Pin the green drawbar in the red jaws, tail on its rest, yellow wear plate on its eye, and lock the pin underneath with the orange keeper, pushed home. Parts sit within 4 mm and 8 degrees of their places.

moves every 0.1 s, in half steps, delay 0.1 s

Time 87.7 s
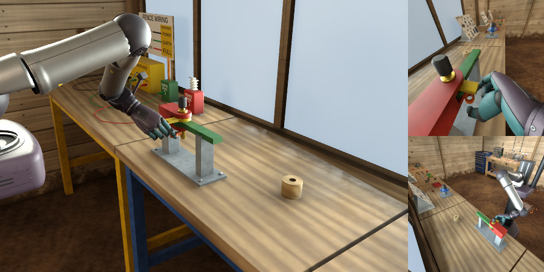C522 R470614536554575538557501418027t515518624i515575626m506544574r490540565l479539558e455526474

R429472449
R430460451e486458496
R441454458e475444501
R453458467e475446501
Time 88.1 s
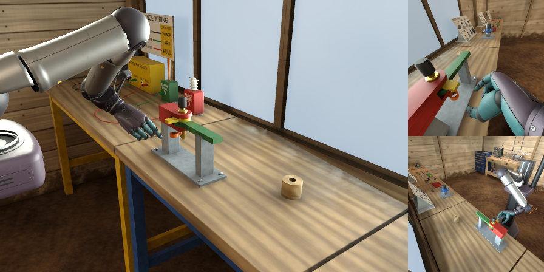C522 R458610528554575538557501418027t515518624i515575626m506544574r490540566l479539559e455523473

R472470479
R486484487
hold
hold
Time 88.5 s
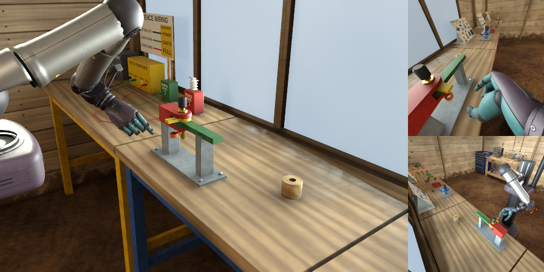C522 R454605525554575538557501418027t515518624i515575626m506544574r490540566l479539559e452516472

hold
hold
hold
hold
